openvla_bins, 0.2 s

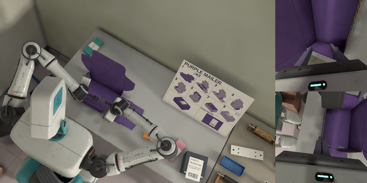R -184 118 1737, -43 16 89, 49 -78 38, 3. L -302 -46 1782, -8 -21 97, -40 90 16, 81. Base. Camera 1686, 9 -41 -91

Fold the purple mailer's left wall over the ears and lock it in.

128 128 128 128 128 128 0 128 129 131 127 128 126 158 128 128 128
